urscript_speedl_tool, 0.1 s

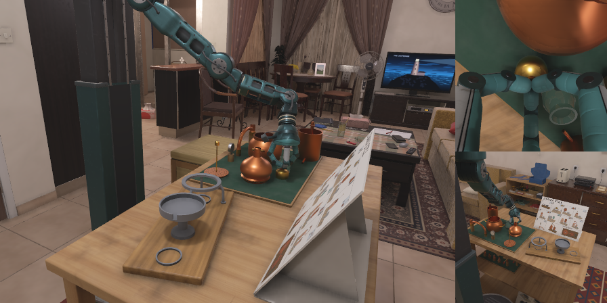R 213 405 1008, -1 100 0, 4 0 100, 2, tips 0 -9 136, 8 5 136, -8 5 136. Base. Camera 453, 1 33 94, 100 -4 0

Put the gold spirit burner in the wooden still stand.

speedl(in_tool([0.001, -0.015, -0.111, 0.00, 0.00, 0.00]), a=5)
rq_move(255)
set_thumb([0.000, 0.000, 0.000])
set_index([0.000, 0.000, 0.000])
set_middle([0.000, 0.000, 0.000])
set_base([0.000, 0.000, 0.00])
